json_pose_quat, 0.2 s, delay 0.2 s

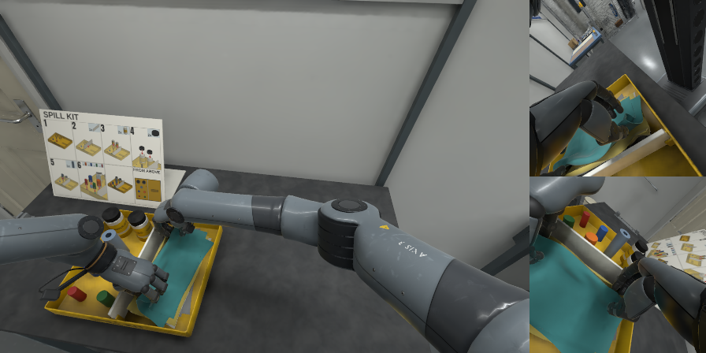R 546 223 62, 1 1 -100, 22 97 1, 25, tips 16 26 124, 25 67 125, 6 67 125, -14 68 121. L 377 263 60, 0 0 -100, 22 98 0, 26, tips 17 -25 124, 25 -68 125, 6 -67 125, -14 -68 121. Base. Head -5 46. Camera 131 -6 701, 69 -6 -72, -8 -100 0
{"right": {"position": [0.546, 0.223, 0.062], "rotation": [0.003, 0.112, 0.994, 0.007], "gripper": 0.025, "thumb": [0.016, 0.026, 0.124], "index": [0.025, 0.067, 0.125], "middle": [0.006, 0.067, 0.125], "ring": [-0.014, 0.068, 0.121]}, "left": {"position": [0.377, 0.263, 0.060], "rotation": [0.000, -0.111, -0.994, 0.000], "gripper": 0.026, "thumb": [0.017, -0.025, 0.124], "index": [0.025, -0.068, 0.125], "middle": [0.006, -0.067, 0.125], "ring": [-0.014, -0.068, 0.121]}, "base": [0.000, 0.000, 0.000], "head": [-0.081, 0.800]}

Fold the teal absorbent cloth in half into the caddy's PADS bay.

{"right": {"position": [0.547, 0.222, 0.073], "thumb": [0.016, 0.025, 0.124], "index": [0.025, 0.068, 0.125], "ring": [-0.015, 0.068, 0.121]}, "left": {"position": [0.377, 0.262, 0.071], "index": [0.026, -0.068, 0.125], "middle": [0.006, -0.068, 0.125]}, "head": [-0.083, 0.800]}
